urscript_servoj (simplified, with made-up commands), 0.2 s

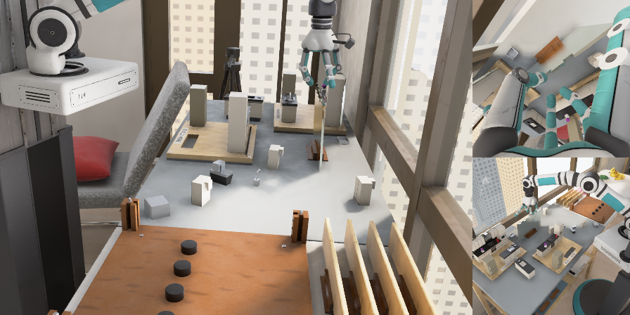R joints -34 53 51 0 73 -159, 657 402 218, 3 1 -100, -97 -23 -3, 32, tips 0 -25 146, 113 -36 129, 14 19 146, -14 19 146, -111 -36 131. Torso joints 762. Base. Camera 927 -975 518, -33 87 -37, 93 36 4
servoj([-0.5929, 0.9333, 0.8929, -0.0053, 1.2825, -2.7777])
rq_move(203)
set_thumb([0.000, -0.025, 0.146])
set_index([0.113, -0.036, 0.129])
set_middle([0.014, 0.019, 0.146])
set_ring([-0.014, 0.019, 0.146])
set_little([-0.111, -0.036, 0.131])
set_torso([0.762])
set_base([0.000, 0.000, 0.0000])

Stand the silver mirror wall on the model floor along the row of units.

servoj([-0.5849, 0.9702, 0.8433, -0.0123, 1.2871, -2.8365])
set_little([-0.114, -0.037, 0.128])
